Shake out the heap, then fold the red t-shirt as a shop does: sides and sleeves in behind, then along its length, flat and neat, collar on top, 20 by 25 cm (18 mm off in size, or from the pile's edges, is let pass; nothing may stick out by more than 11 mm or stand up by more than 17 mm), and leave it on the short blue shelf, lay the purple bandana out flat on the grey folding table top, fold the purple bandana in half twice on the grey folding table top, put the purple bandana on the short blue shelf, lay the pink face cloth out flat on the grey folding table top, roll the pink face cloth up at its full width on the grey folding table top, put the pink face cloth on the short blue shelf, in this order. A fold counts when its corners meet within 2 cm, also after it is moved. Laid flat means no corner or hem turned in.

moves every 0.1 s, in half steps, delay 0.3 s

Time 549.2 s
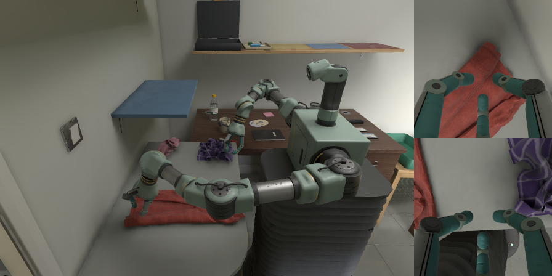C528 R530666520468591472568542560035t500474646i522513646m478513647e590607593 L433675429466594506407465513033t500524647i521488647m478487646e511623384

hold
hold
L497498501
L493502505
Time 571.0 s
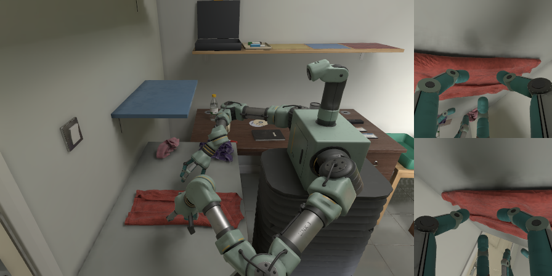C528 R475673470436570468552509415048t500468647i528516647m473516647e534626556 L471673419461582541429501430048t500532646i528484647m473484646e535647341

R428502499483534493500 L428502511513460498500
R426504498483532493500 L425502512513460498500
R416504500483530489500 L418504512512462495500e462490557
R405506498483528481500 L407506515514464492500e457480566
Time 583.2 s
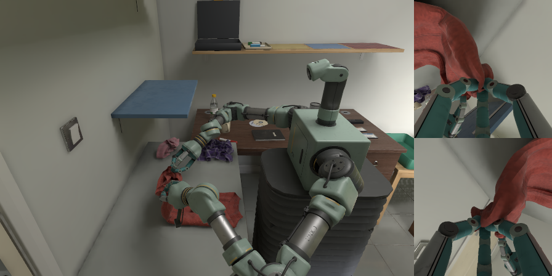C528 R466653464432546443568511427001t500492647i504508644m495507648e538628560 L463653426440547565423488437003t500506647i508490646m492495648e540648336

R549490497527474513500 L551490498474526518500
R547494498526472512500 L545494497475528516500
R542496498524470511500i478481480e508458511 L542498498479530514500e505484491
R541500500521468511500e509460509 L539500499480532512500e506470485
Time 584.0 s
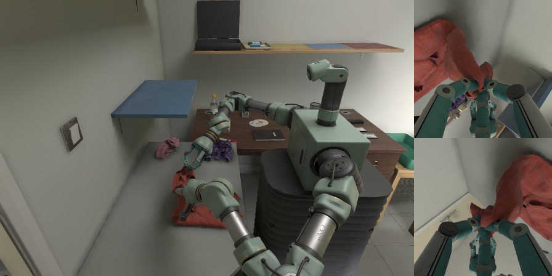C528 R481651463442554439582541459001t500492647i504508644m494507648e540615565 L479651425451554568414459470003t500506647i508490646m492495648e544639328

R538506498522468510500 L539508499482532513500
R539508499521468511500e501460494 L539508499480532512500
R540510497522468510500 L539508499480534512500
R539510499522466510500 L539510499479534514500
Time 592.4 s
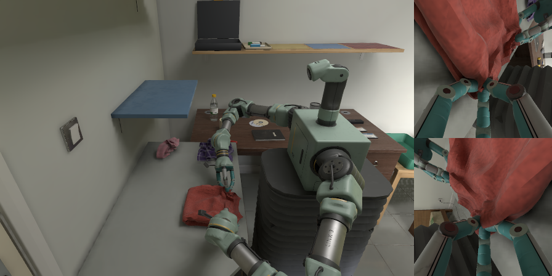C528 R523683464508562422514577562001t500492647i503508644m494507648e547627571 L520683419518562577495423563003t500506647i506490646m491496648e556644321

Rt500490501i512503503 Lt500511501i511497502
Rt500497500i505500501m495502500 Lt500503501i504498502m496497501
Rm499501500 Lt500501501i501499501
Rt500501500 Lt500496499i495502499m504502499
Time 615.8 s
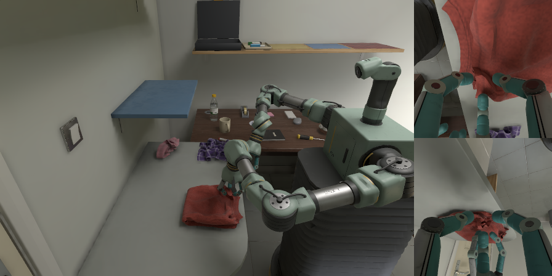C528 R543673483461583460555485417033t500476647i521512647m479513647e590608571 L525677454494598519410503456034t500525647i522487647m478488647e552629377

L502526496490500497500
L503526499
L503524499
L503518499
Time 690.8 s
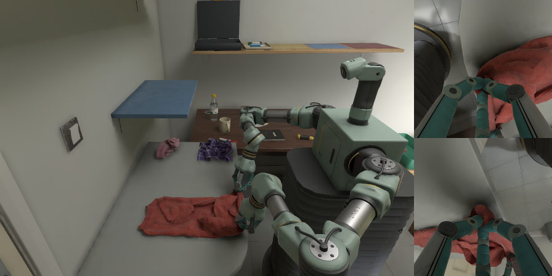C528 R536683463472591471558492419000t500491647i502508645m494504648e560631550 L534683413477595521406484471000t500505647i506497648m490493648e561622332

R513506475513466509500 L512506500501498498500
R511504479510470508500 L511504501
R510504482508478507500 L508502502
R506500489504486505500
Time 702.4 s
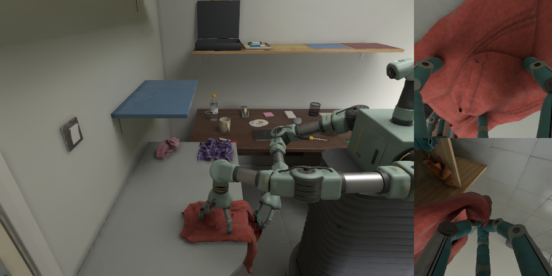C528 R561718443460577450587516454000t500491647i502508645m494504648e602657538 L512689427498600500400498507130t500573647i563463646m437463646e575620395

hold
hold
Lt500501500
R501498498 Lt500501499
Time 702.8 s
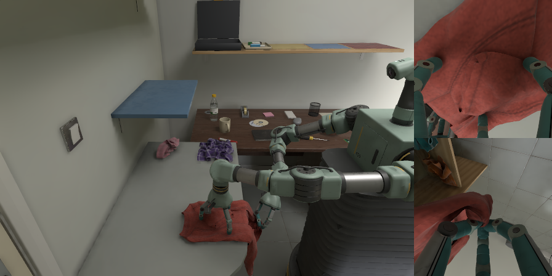C528 R561718443459577450587516454000t500491647i502508645m494504648e603657538 L512689427498600500400498507131t500573647i564463646m437463646e576620395

Lm501502501
hold
hold
Lt500499501
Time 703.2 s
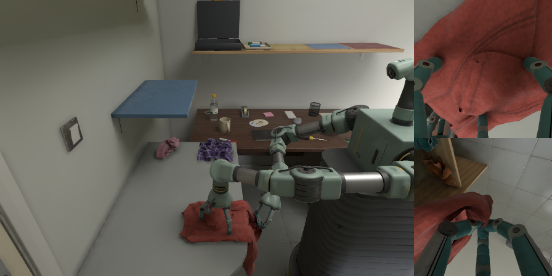C528 R561718443459577450587516454000t500491647i502508645m494504648e603657538 L512689427498600500400498507131t500574646i563463646m437463646e576620395

Li499501501
hold
hold
Li498502501
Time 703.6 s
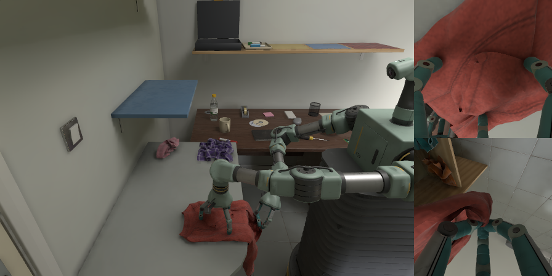C528 R561718443459577450587516454000t500491647i502508645m494504648e603657538 L512689427498600500400498507131t500573646i563463646m437463647e576620395

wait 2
Lm501502500
Li499501500
R501500498
R499506497498498499500
R496514495495496497500 Lt500500499
R490526492492496493500 Lm501503501
R486536492490496492500
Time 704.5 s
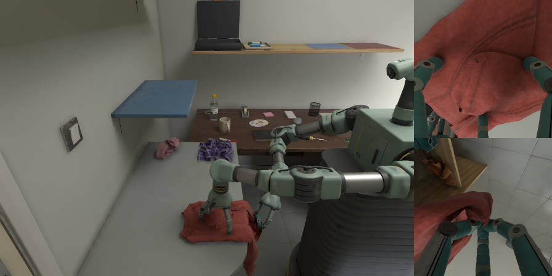C528 R561718443459577450587516454000t500491647i502508645m494504648e603657538 L512689427498600500400498507130t500573647i563463647m437463646e576620395

R485544490489494492500e500512484
R484544491489494492500 Lt500500501
R487536491490494492500
R489526494494496494500
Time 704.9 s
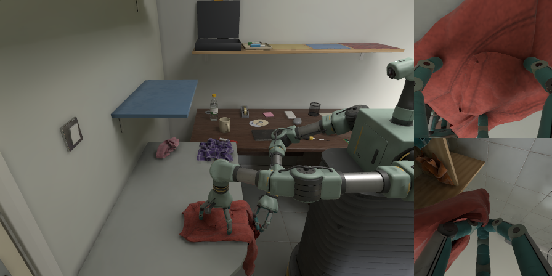C528 R559722442463576447589512455000t500491647i502508645m494504648e603659537 L512689427498600500400498507131t500573646i563463647m437463646e576620395

hold
R498506499498500499500
Li498501500
Lt500499500
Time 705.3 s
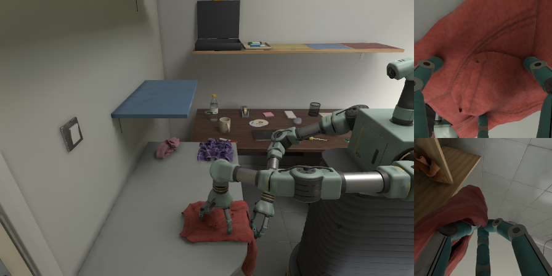C528 R557730440468574441591506458000t500491647i502508645m494504648e603661535 L512689427498600500400498507131t500574647i563463647m437464647e576620395

Lm501502501
hold
Rt500522485i480484481m528484475
Rt500503494i497495494m509495490
Rt500479500i522509502m482510499
Rt500474500i530514503m472517500
Rt500472501i531513503m470518501 Li499501500
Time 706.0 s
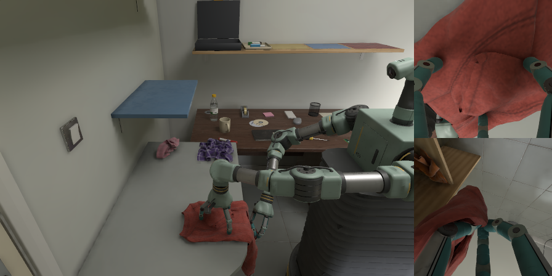C528 R556730440468574441591505458000t500491647i502508645m494504648e603661534 L512689427498600500400498507130t500573647i563464646m436463647e576620395

Rt500482500i519507501m482511500 Li499501501
Rt500492500m493504500 Lm501503500
Rt500498500 Lt500500499i499501501
Ri501500500
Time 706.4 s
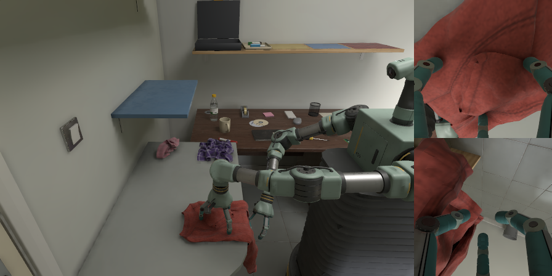C528 R557730440468574441591505458051t500466647i527518647m471517647e603661534 L512689427498600500400498507130t500573647i563464646m437463647e576620395

Rt500501500 Lm501502500
hold
Lt500500501
R508498502
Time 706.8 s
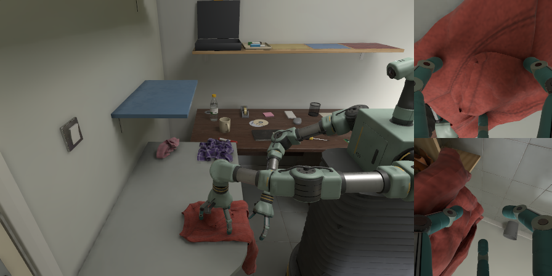C528 R557730440468574441591505458067t500458647i536520647m464521647e603661534 L512689427498600500400498507130t500573646i563463647m437464646e576620395

R519496511497504496500 Lm501502501
R534496521494508494500
R547494535489514492500
R554492543486518488500
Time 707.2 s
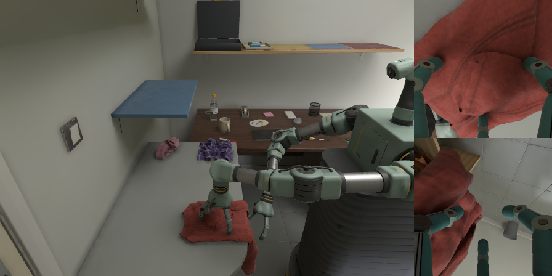C528 R557730440468574441591505458067t500459647i536520647m464521647e603661534 L512689427498600500400498507131t500573646i563463647m437464646e576620395

R554488552482522483500e556516565
R549484556482524479500
R545480559480526478500
R542478561480528478500
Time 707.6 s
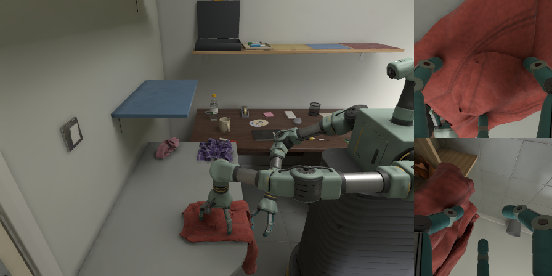C528 R563730445468572439588499452067t500459647i536520647m464521647e610665541 L512689427498600500400498507130t500573647i563463647m437464646e576620395

R539476562480528478500
R532476563480528478500e554490559 Lt500499500
R526476562481526476500
R519478561481526476500 Li499501500
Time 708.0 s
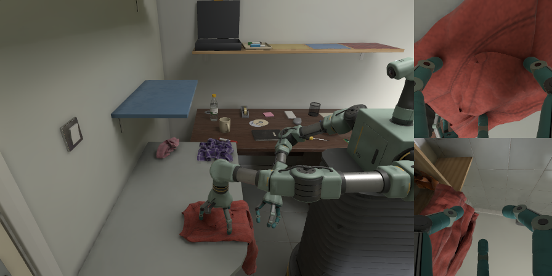C528 R571727454467569436578483440067t500459647i536520647m464521647e620666553 L512689427498600500400498507130t500573647i563463647m437464647e576620395

R516478559480526478500
R514478558478526477500
R511478559478526477500
R509478555480524478500
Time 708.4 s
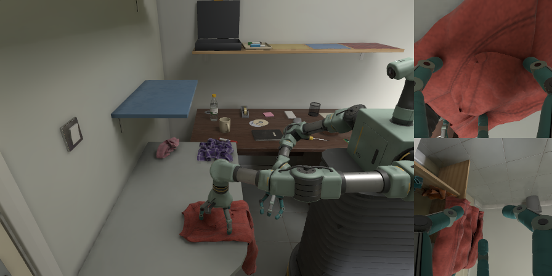C528 R576723465466567434565466432067t500459647i536520647m464521647e629664563 L512689427498600500400498507130t500573647i563464647m437464647e576620395

R507482545485520482500e522470530
R503486531488514489500e512476520 Lm501501501
hold
hold
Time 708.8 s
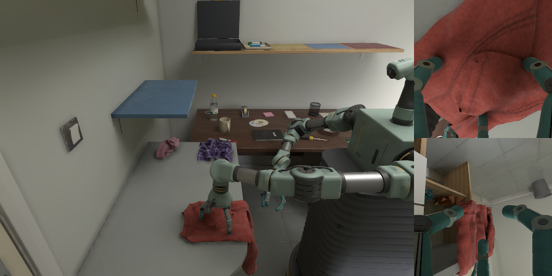C528 R577720475464563431548449428067t500459647i536520647m464521647e637660570 L512689427498600500400498507130t500573647i563464646m437464647e576620395

R503498499
Lt500501500
hold
hold
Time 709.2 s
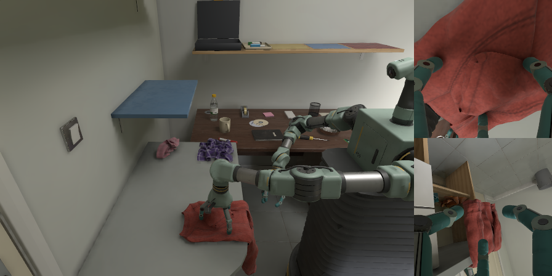C528 R577718479463561430541443429067t500459647i536520647m464521647e639657573 L512689427498600500400498507130t500573647i563464646m437463647e576620395

hold
R502498496501500498500 Lm500502500
hold
R503498495
Lt500499500i498500501
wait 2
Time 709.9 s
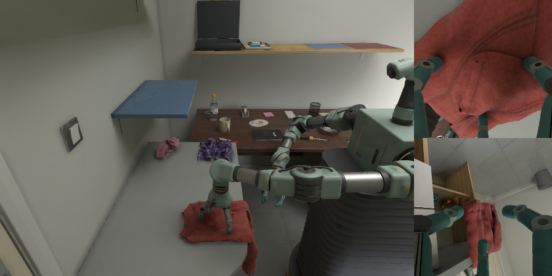C528 R578718479463562430541443428067t500459647i536520647m464521647e639657573 L512689427498600500400498507131t500574647i563464646m437464647e576620395

R504496497496504495500
R505492498491508491500
R508488498486512483500
R509484496480516478500 L505500498500500500500
R510482494478518474500
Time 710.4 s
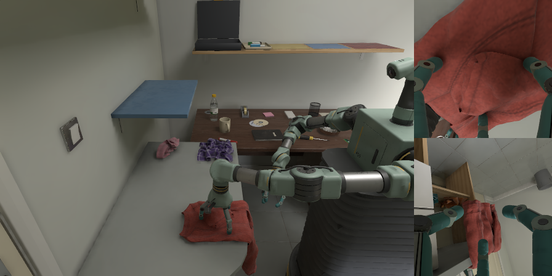C528 R578718479463561430540443429067t500459647i536520647m464521647e639657573 L512689427498600500400498507130t500573647i563463647m437464647e576620395

R510482494477520471500
R511482492477520471500 L503502499m500501500
R511482492477520471500 L503502499500502500500
R511480492477520471500 Li499501500
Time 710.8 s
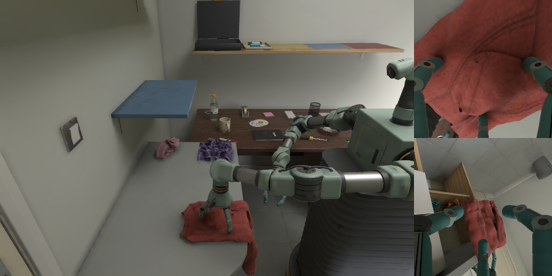C528 R579717479464558427527432432067t500459647i536520647m464521647e641657573 L512689427499600500400499507130t500573647i563463647m437464647e576620395

R510480494479522472500
R510482494479522472500
R511482492477520471500 L504500500m501501500
R511482492476520473500
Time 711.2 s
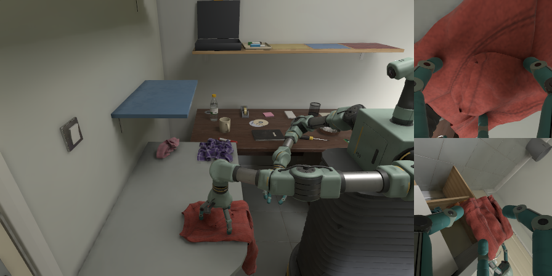C528 R580714478465555424509421439067t500459647i536520647m464521647e643658574 L512689427499600500400499507130t500573647i563463647m436464646e576620396

R511482492476520473500e508502502
R511482492476520473500
R511482492477520471500
R509480491477520471500 L504500500500502500500
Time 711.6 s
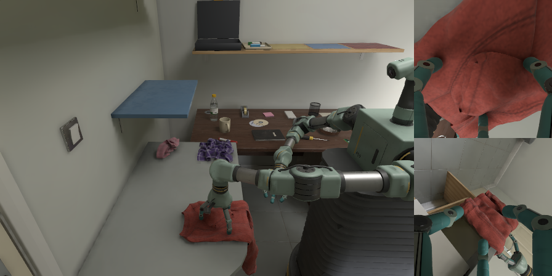C528 R582711477464550421486413452067t500459647i536520647m464521647e646659575 L512689427499600500400499508130t500573647i563463647m437464646e576620396

R512480491479520472500 Lm501500501
R512478491479516480500 Li499502500
R515476490482512488500e524514497 L504500500500502500500
R518468485485504506500e526516498 L504502502500504500500
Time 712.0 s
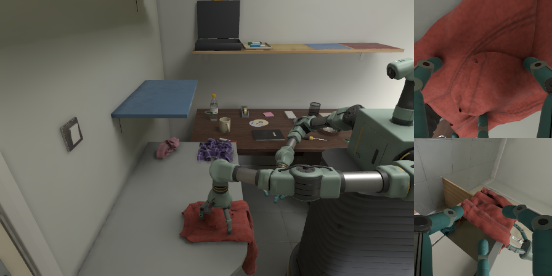C528 R583708476462544419467412467067t500459647i536520647m464521647e648660575 L512689427499600500400499508130t500573647i563463646m437464646e576620396

R522460480490496522500e523512499 L505502503500506500500t500501500
R523454478492490535500e520508502 L505502503499506502500i499501501
R525452479495486538500 L505500503499506502500m499500500
R524452477494486540500 L504502505499506502500i499501501m499499500
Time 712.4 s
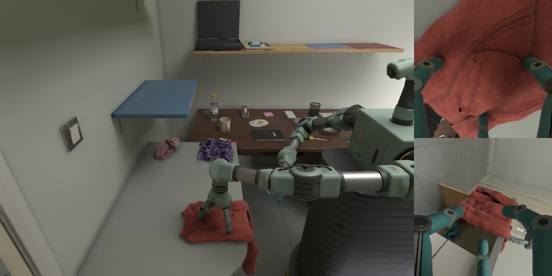C528 R585705475460540417457412479067t500459647i536520647m464521647e652661575 L512689427499600500400499509129t500573647i563464646m437464647e576620397

R522454476494486540500 L504502505500506500500
R520460477495488534500 L504502505500506500500t500499501m498498500
R514468483495492527500
R508480489498496517500 Lt500499500m497497499
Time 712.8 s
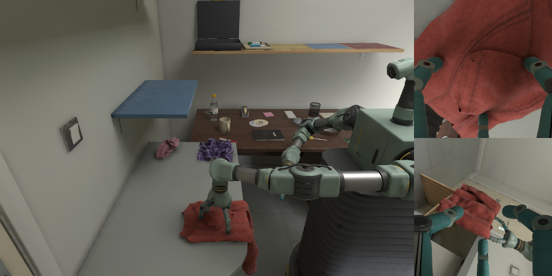C528 R589697471458527413477404481067t500459647i536520647m464521647e657663575 L512689428499600500401499512130t500574647i563464647m438465647e576620398

R506488494498498508500 L506502501
hold
hold
R501498498 Lm498498499
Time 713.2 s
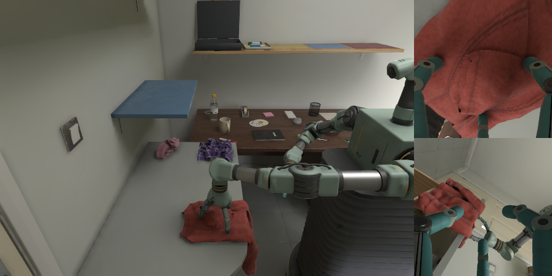C528 R592691468459518410495402483067t500459647i536520647m464521647e662669572 L512689429499600500401499514130t500573647i564464647m438464647e576620399

hold
hold
Li498501500 B501500500
B503500500
B504500500
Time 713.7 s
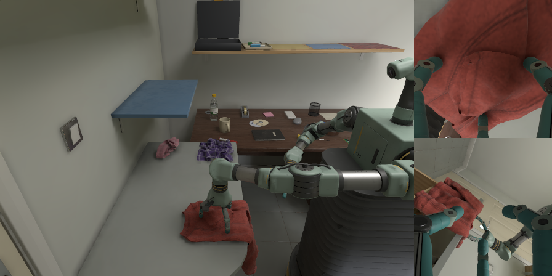C528 R592691468460517410496401483067t500459647i536520647m464521647e663669572 L512689429499600500401499514131t500573647i564464647m437463646e576620399

B506500500
B507500500
Lm499502500 B508500500
Li499502501 B509500500
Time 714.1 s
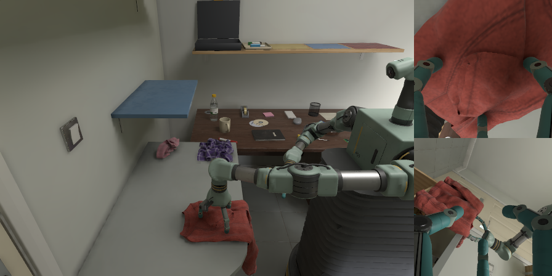C528 R591691468460517410496401483067t500459647i536520647m464521647e662669572 L511689429499600500401499514131t500573647i563463646m436461646e575620399

Lm501503501 B510500500
Lm501504501 B510500500
Li499503501m502504502 B510500500
Lm503505502 B511500500
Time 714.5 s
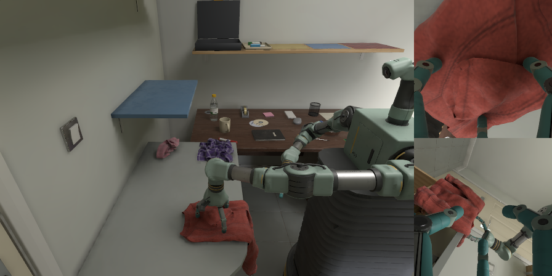C528 R587691469460517410496401483067t500459647i536520647m464521647e659669573 L508689429500600500401500515133t500573647i563462646m434460645e572620399

Li498505501m503505502 B512500500
Lm503505501 B512500500
Lt500498501i496503501m505504502 B511500500
Lt500494501i492505502m509506502 B510500500
